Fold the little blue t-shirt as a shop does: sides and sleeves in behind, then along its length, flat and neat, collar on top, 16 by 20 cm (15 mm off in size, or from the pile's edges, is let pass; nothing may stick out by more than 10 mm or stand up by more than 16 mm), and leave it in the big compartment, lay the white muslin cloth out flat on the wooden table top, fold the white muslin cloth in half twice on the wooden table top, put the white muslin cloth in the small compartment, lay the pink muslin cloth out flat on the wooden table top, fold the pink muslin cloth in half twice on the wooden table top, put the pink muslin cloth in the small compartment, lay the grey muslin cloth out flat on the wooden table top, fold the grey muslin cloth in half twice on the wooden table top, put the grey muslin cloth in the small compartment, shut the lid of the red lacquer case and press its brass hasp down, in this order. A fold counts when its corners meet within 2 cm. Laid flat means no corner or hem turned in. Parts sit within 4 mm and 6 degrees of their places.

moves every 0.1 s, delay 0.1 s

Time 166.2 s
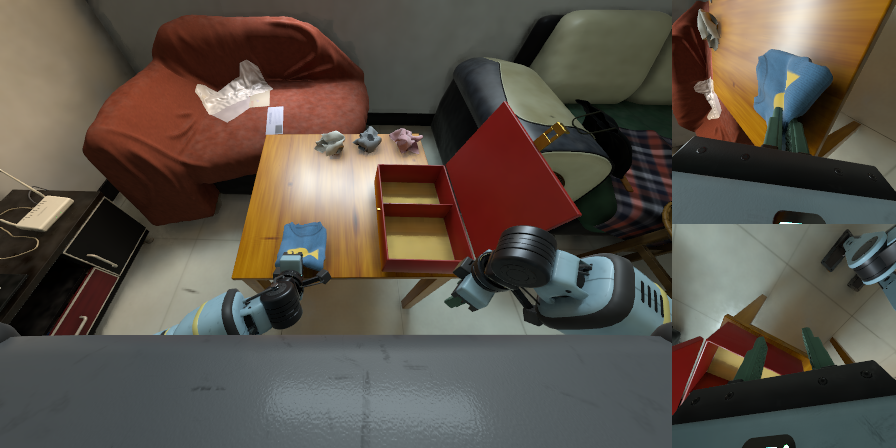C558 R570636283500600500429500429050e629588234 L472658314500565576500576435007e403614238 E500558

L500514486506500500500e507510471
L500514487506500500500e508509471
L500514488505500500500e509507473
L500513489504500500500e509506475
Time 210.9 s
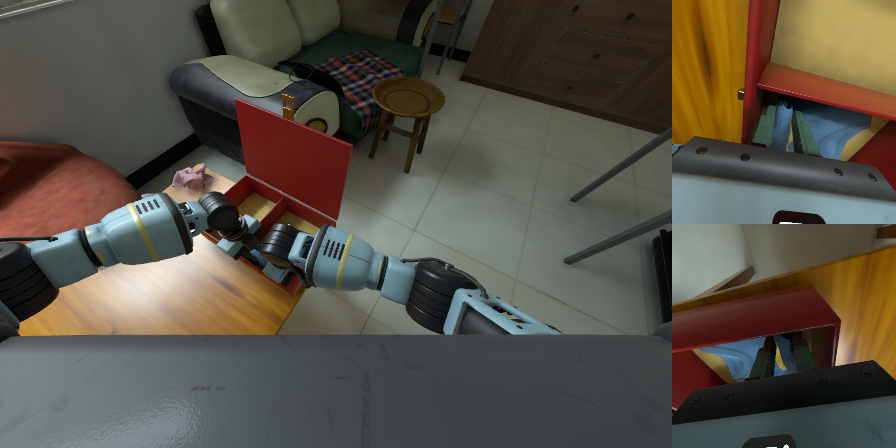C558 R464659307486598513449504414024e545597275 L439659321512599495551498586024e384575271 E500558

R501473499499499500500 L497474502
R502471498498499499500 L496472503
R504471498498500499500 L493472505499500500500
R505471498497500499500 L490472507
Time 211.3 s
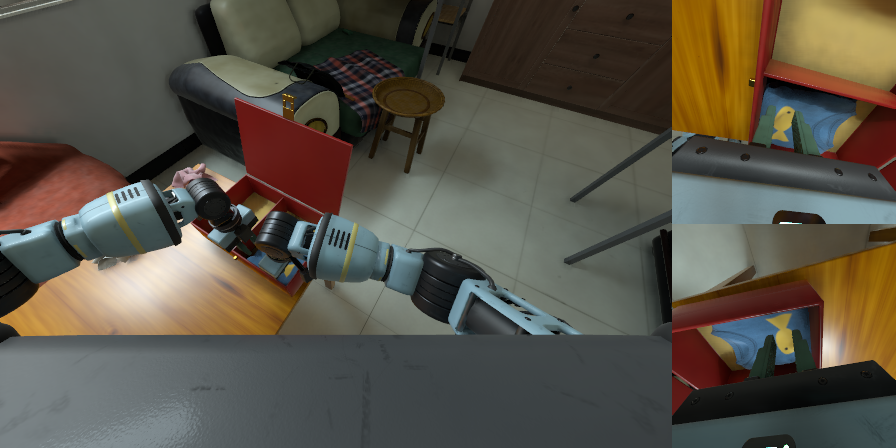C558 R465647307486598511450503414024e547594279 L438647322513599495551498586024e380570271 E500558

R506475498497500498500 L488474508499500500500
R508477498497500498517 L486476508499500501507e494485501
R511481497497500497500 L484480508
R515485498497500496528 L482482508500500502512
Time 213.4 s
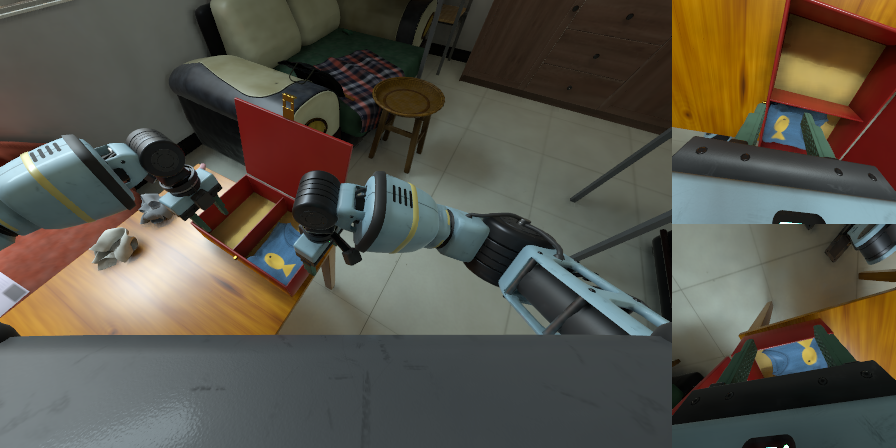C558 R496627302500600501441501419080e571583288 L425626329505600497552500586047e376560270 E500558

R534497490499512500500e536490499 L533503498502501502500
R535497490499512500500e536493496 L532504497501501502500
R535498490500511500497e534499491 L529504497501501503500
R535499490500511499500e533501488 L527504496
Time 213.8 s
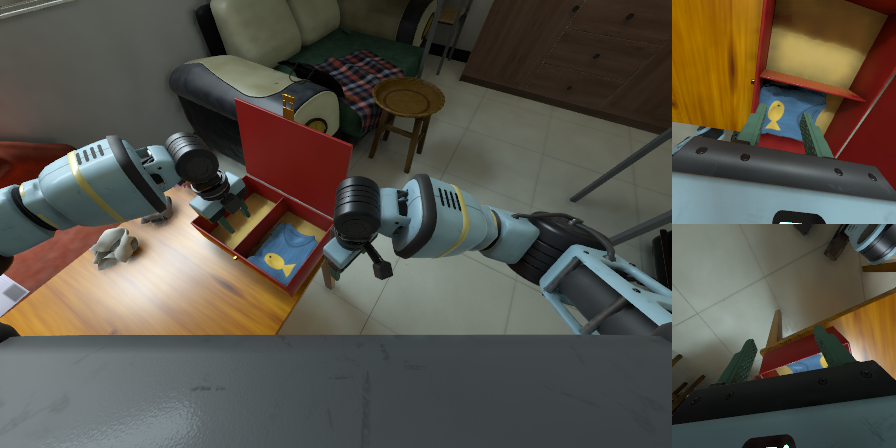C558 R511626298500600501427500431078e587581285 L439628328501600499553500585047e382562276 E500558

R535500490499511499494 L525506495501500501497
R534500490499510500500 L523509495501500501497
R535500489500509500495 L524512494
R535500489500508500500 L523515494
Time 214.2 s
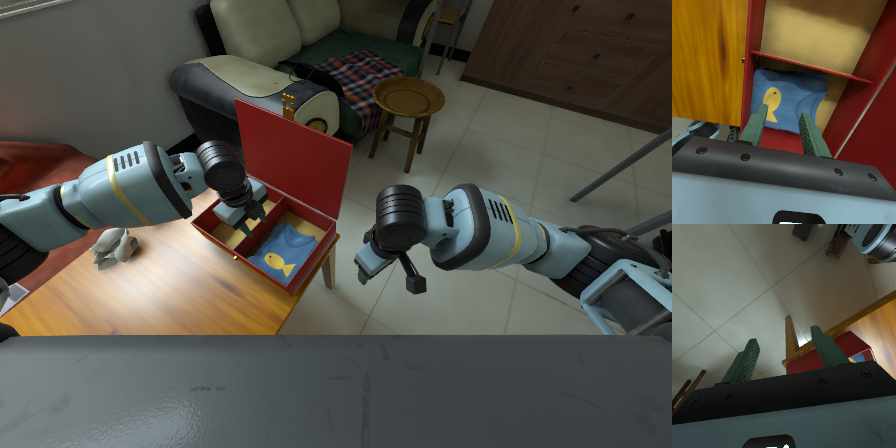C558 R527626293500600500418500443067e602581278 L449632326500600500553500585044e388565280 E500558

R535500490500508500495 L521518494e514508507
R535501490500509499500 L517521495
R534500490500509500500 L513522496
R533500491499508500500 L509525497
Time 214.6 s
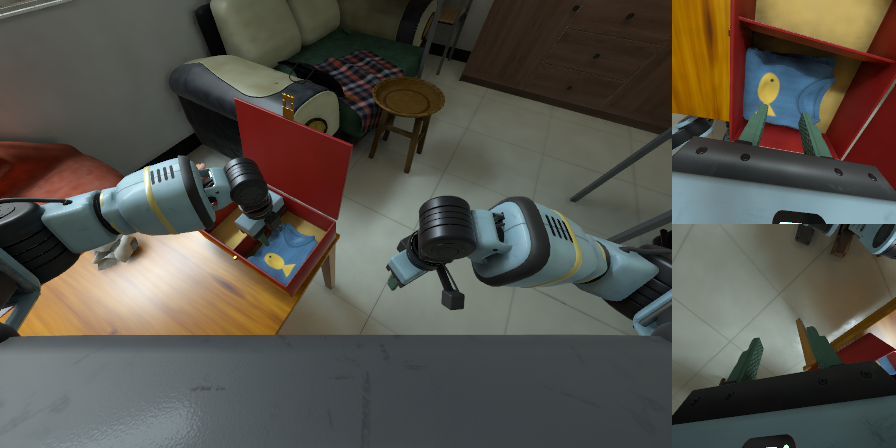C558 R542626288500600501411500455062e616578268 L457640324500600500553500585044e394570282 E500558

R532500491499507500500 L506527498
R530500492500507500500 L503530499
R527500494500506500497 L502531499
R520501496500504500500e516487485 L501526500
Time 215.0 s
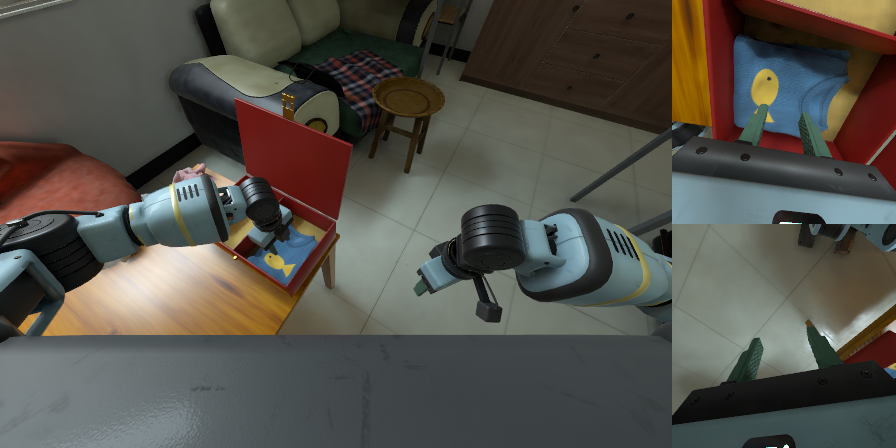C558 R555626285500600500407500464059e628573258 L459653323499600500553500585044e398576282 E500558

R514500497500503499500 L500519500
R507500498 L500510500
hold
hold
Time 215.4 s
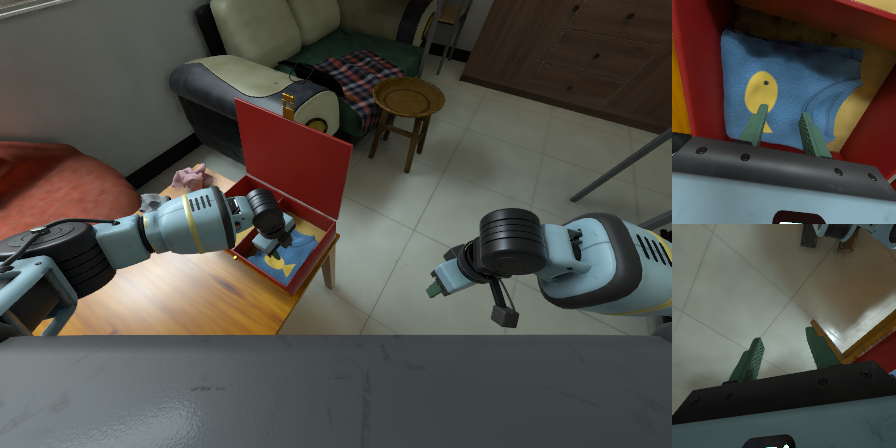C558 R559626284500600500406500467059e630571255 L459659323500600500553500585044e400579281 E500558

hold
L499502500
L499506500
L500510500
L500513500
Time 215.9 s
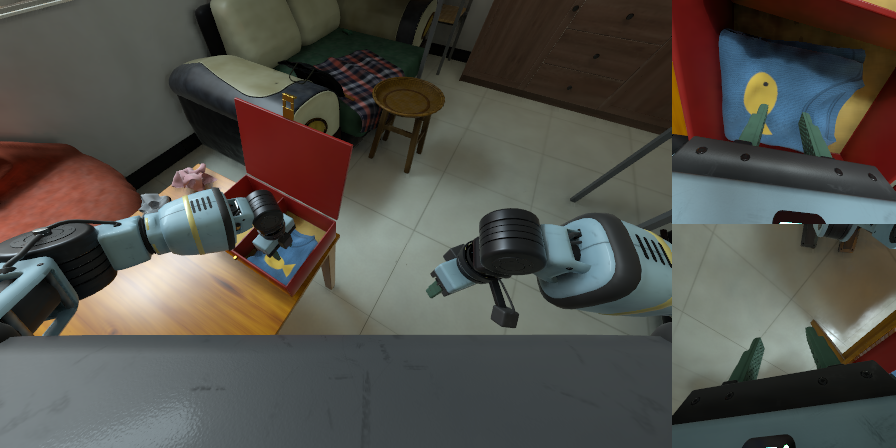C558 R559626284500600500406500467059e630571255 L459661323500600500553500585044e400580281 E500558

L500515499
L500514500
L501510500
L500507500
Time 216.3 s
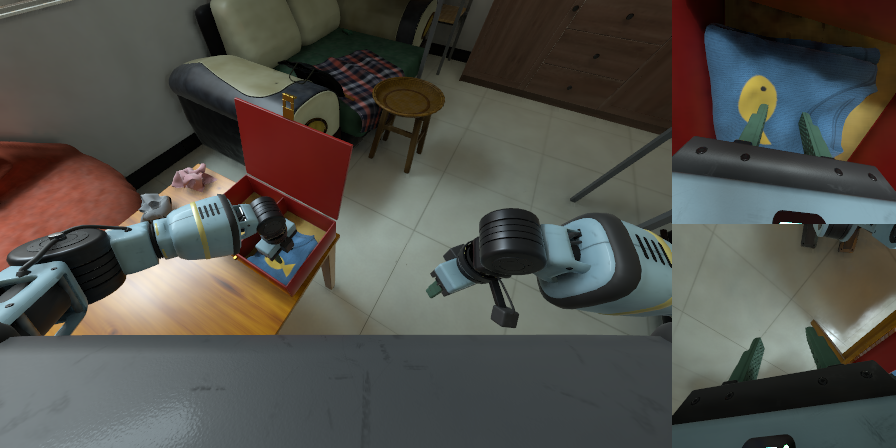C558 R559626284500600500406500467059e630571255 L459667323499600500553500585044e402582280 E500558

L500504500
L500502500
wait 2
L501502501
L502502503
L503501505
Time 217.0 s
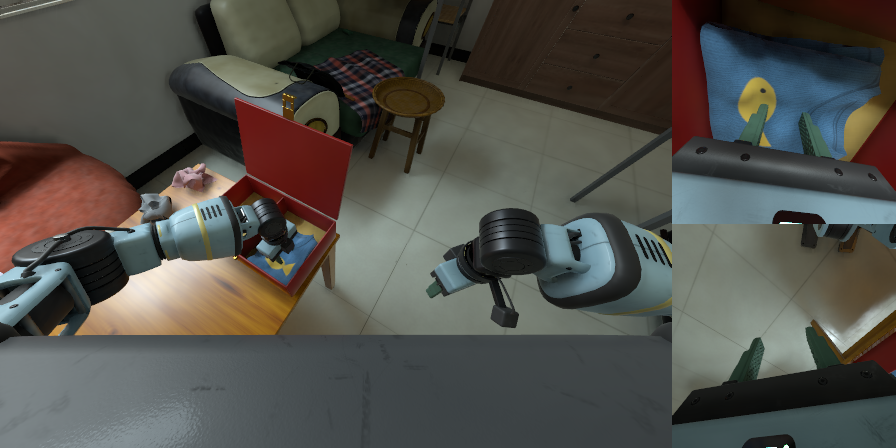C558 R559626284500600500406500467059e630571255 L459667324499600500553500585044e403583281 E500558

L504501507
L505502508
L505502508e508498505
L504501506
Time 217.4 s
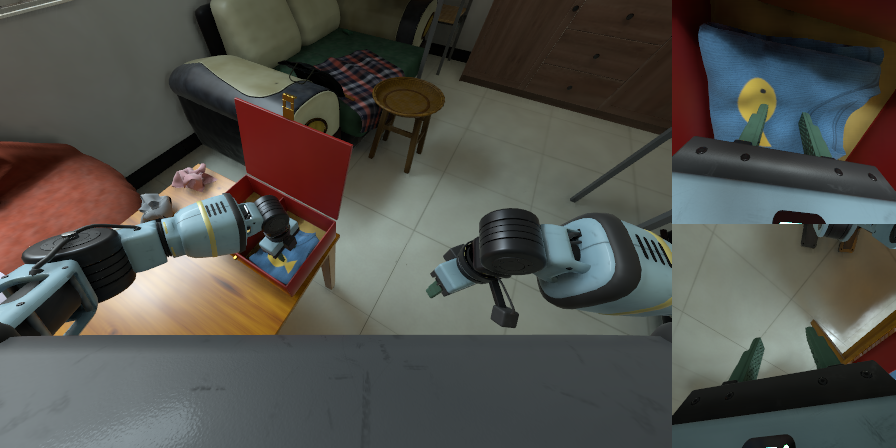C558 R559626284500600500406500467059e630571255 L461667326499600500553500585044e406582282 E500558

L502501505
hold
L500502501500500499500
L500502501
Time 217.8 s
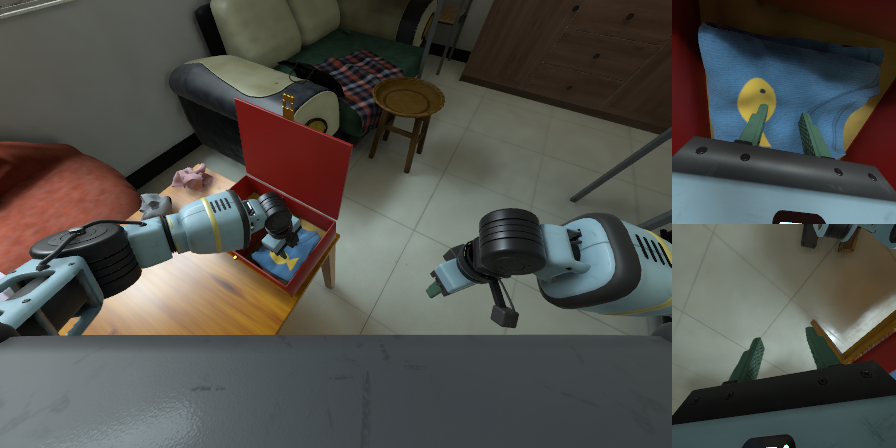C558 R559626284500600500406500467059e630571255 L462667328500600500553500585044e407582283 E500558

hold
L500500501
L500496501
L500490501
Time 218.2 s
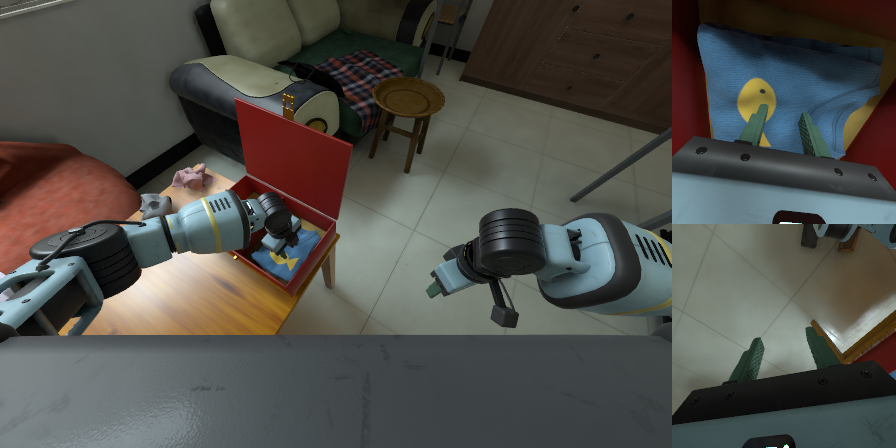C558 R559626284500600500406500467059e630571255 L462667328500600500553500585044e407582283 E500558

L500482500
L500475500
L500471500
L499469501
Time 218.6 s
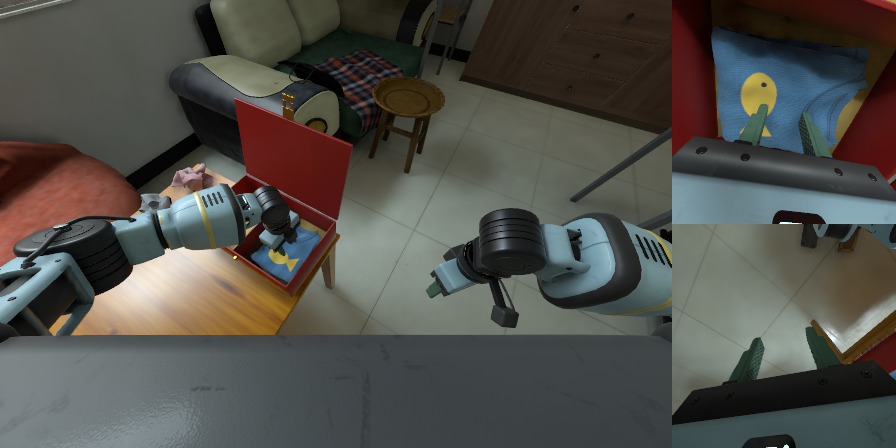C558 R559626284500600500406500467059e630571255 L462658328500600500553499585044e403578284 E500558

L498469500
L497469500500500501508
L496471500e492484503
L494474501499500500520e491484502
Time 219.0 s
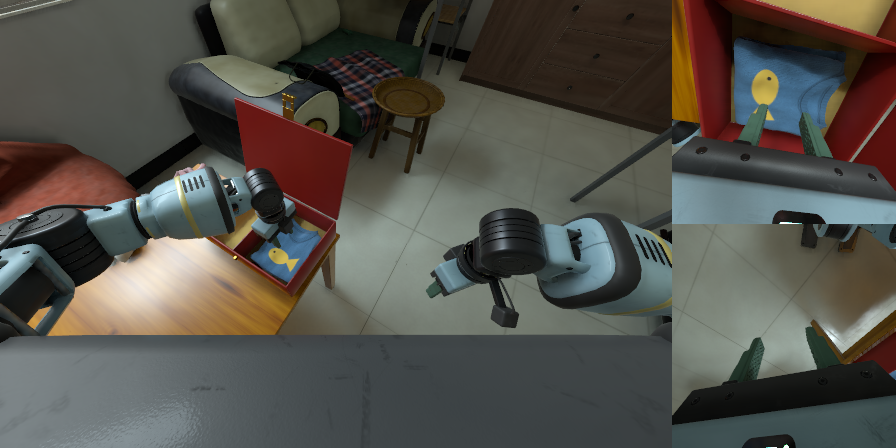C558 R559626284500600500406500467059e630571255 L461644328500600501553500585052e399571285 E500558

L487477502
R500500500 L483481503500500500514
L483486503
L487492501
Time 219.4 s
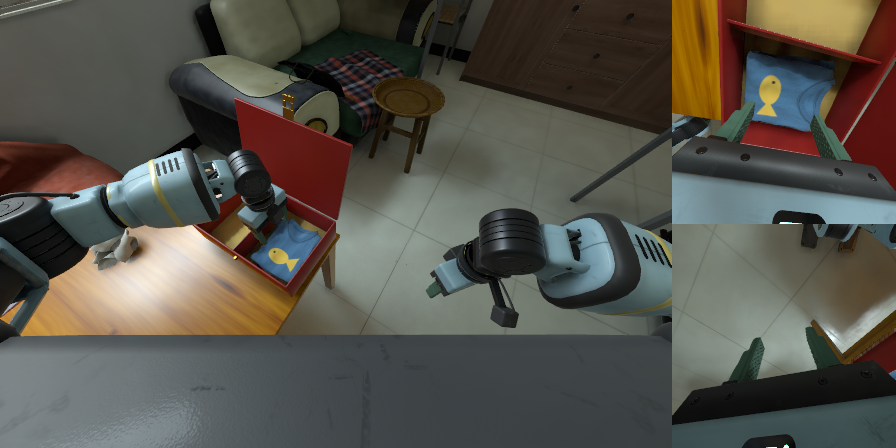C558 R559626284500600500406500467059e630571255 L455635329500600501553499585080e393567283 E500558

L493496501
hold
hold
L506501498500500500503
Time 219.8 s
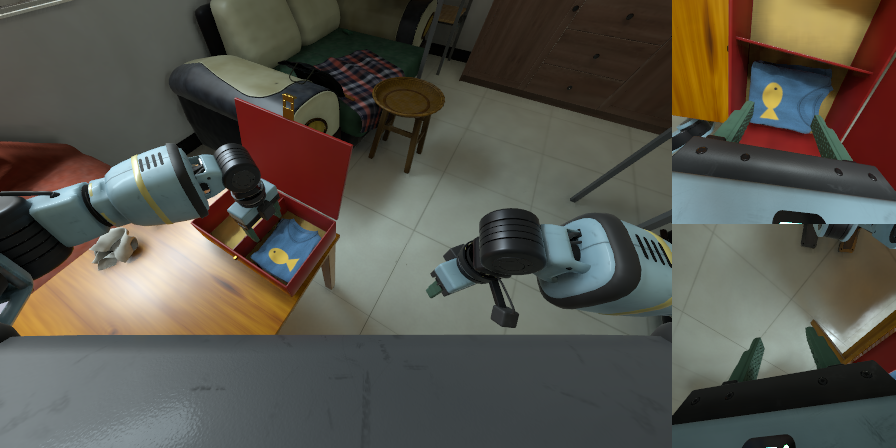C558 R559626284500600500406500467059e630571255 L452634329500600500553500585080e392566283 E500558

L512502495500500500509
L520504491
L525507488500500500506
L526511488
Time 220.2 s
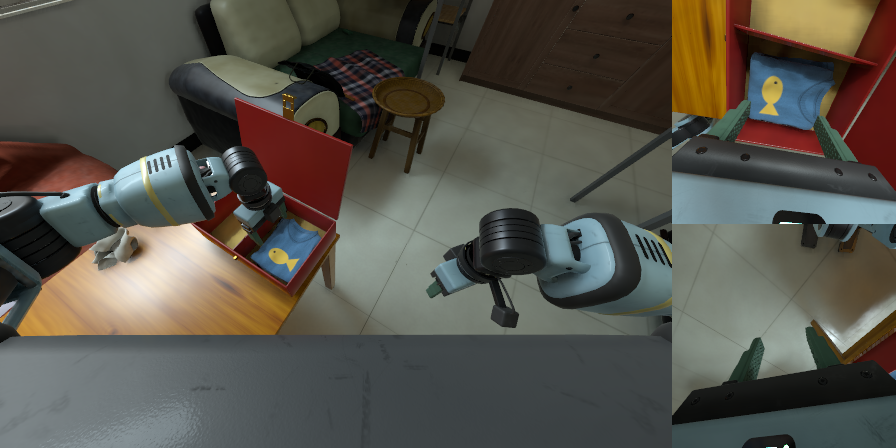C558 R559626284501600500406501467059e630571255 L459635327500600500553500585095e396568284 E500558

L522513490500500500503
L517515492
L513518495
L510522496
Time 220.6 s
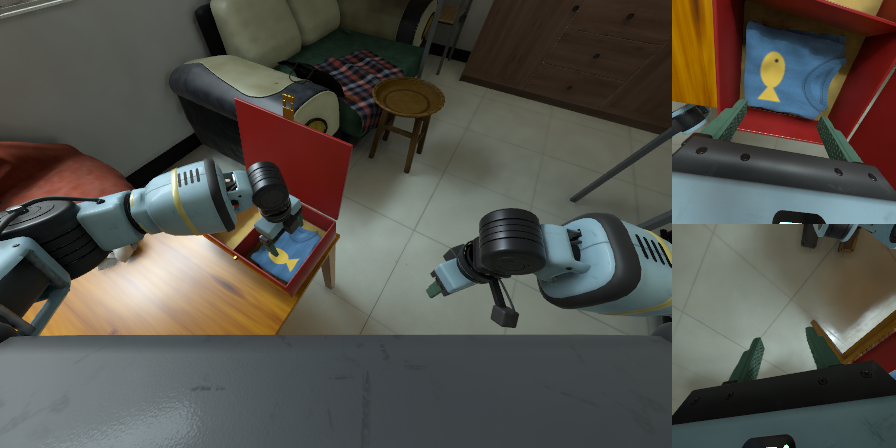C558 R559626284500600500406500467059e630571255 L468641322500600500553500585098e402573286 E500558

L508525497e509509500
L506528498
L504528499
L502524498
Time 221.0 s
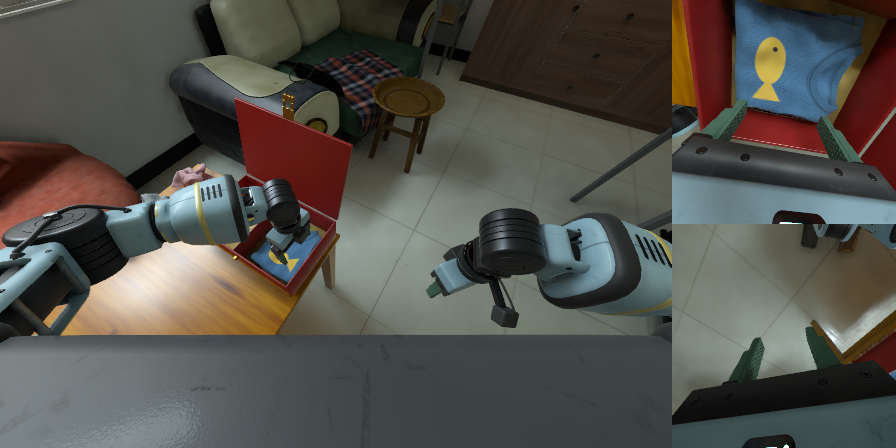C558 R559626284500600500406500467059e630571255 L471652321500600500553500585098e406578285 E500558

L501517500
L501509500
hold
hold
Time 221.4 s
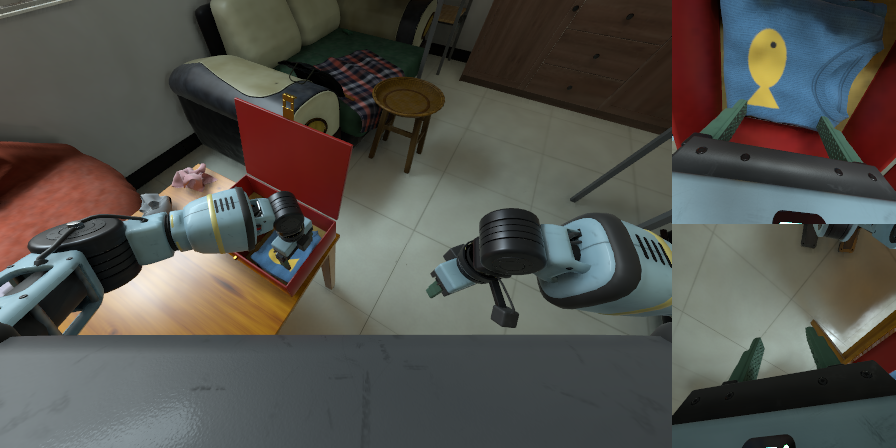C558 R559626284500600500406500467059e630571255 L471659321500600500553500585098e408580284 E500558

hold
L499503501
L499506501
L500510500
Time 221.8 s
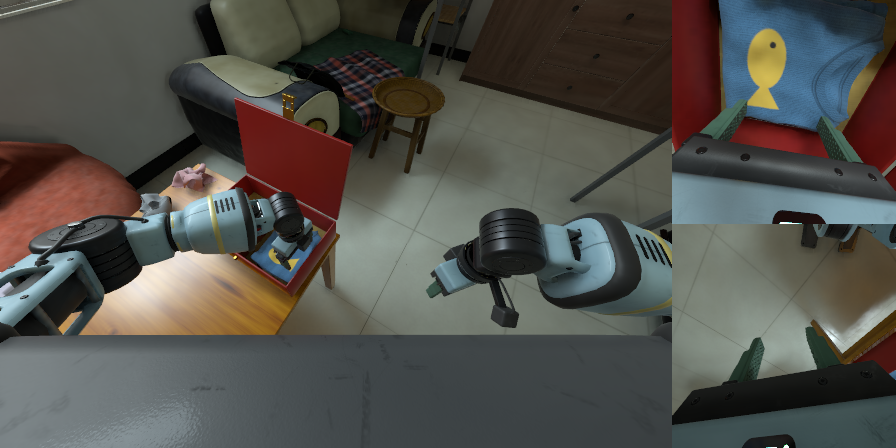C558 R559626284500600500406500467059e630571255 L471660321500600500553500585098e408581284 E500558

L501513500
L501515499
L500515499
L499512500
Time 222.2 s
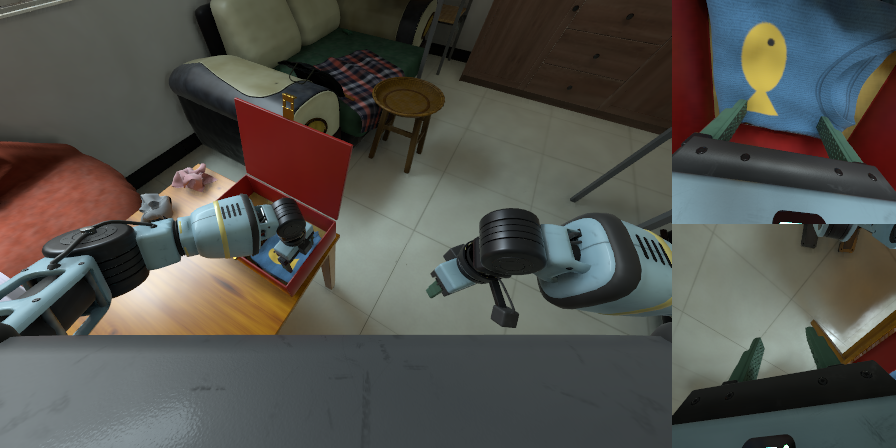C558 R559626284500600500406500467059e630571255 L471666321500600500553500585098e410584283 E500558

L500508500
hold
hold
L500503499
L502503498
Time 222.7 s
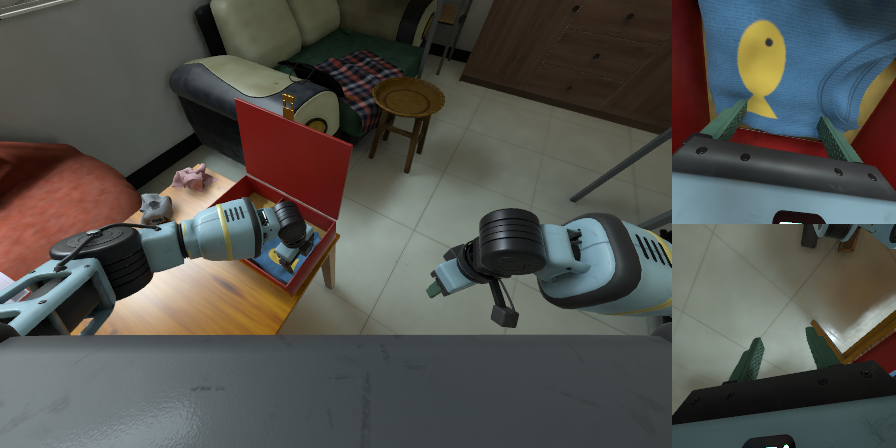C558 R559626284500600500406500467059e630571255 L471667321500600501553500585098e411584283 E500558

L504503497
L505503496
L505503496
L504503496
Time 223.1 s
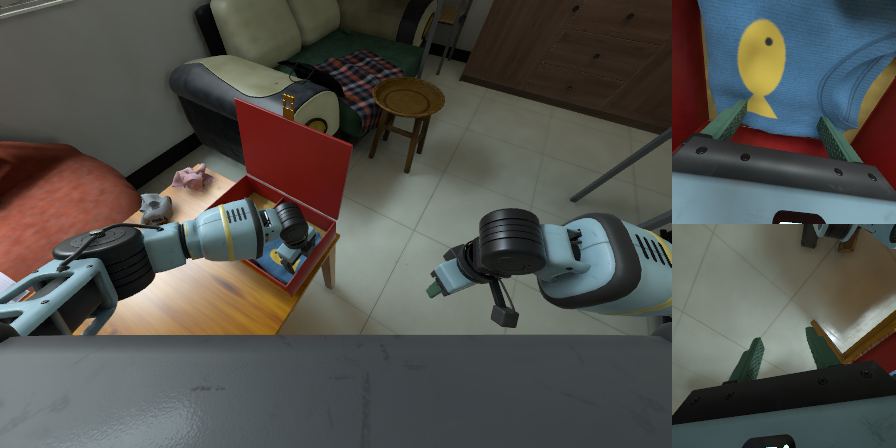C558 R559626284500600500406500467059e630571255 L473667321500600501553499585098e412585283 E500558

hold
hold
hold
L501497498
L500490498
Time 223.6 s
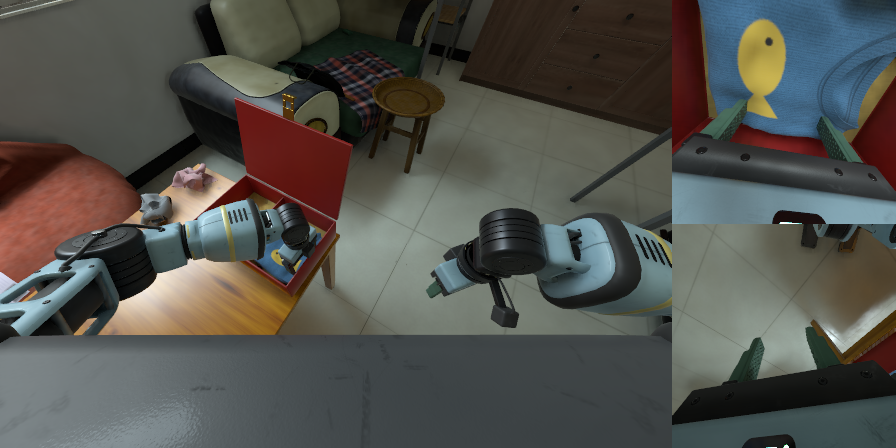C558 R559626284500600500406500467059e630571255 L474667320499600501553500585098e412584283 E500558

L499482500
L497476502499500500496
L494476506e491485505
L490479511500500500495
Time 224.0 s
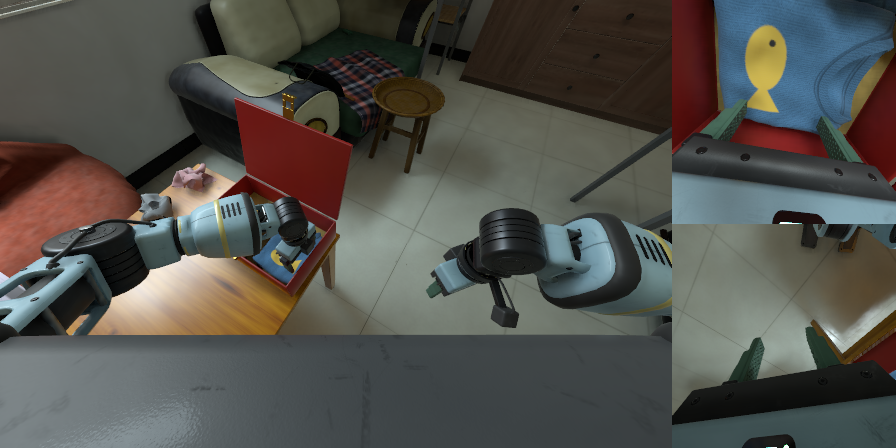C558 R559626284500600500406500467059e630571255 L473659321500600500553500585094e408580285 E500558

L485482517
L481484522500500500497
L478488525
L480492524
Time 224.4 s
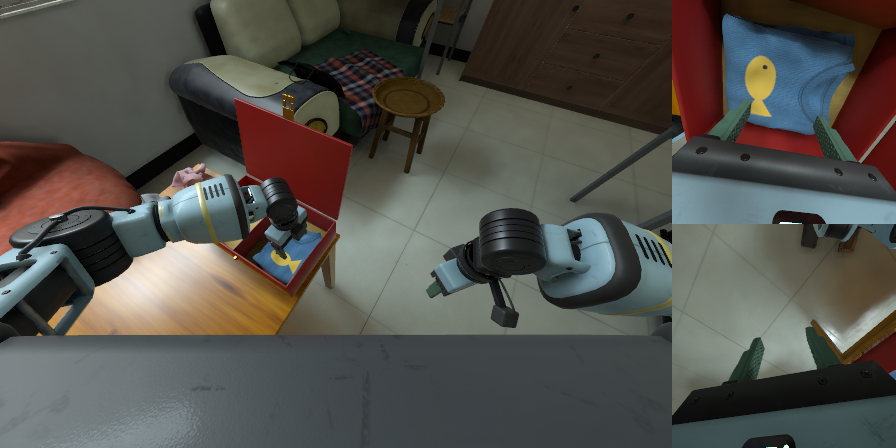C558 R559626284500600500406500467059e630571255 L466651329500600500553500585088e405575286 E500558

L481494523
L483496521
L486498517
L491499511
